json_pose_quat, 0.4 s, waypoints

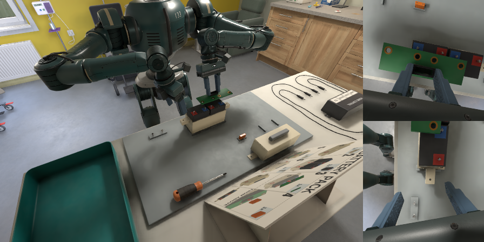R 400 -94 156, 1 25 -97, 96 26 8, 76. L 386 87 160, 33 0 -94, -2 -100 -1, 37. Base. Camera 865 -293 571, -65 30 -70, 45 89 -3
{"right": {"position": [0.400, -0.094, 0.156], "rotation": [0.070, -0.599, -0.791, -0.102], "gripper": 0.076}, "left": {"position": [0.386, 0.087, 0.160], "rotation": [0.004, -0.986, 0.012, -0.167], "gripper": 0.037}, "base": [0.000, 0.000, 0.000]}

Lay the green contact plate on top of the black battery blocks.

{"right": {"position": [0.382, -0.169, 0.150], "rotation": [0.031, -0.493, -0.867, -0.060]}, "left": {"position": [0.376, 0.049, 0.160], "rotation": [0.005, -0.986, 0.012, -0.169], "gripper": 0.000}}
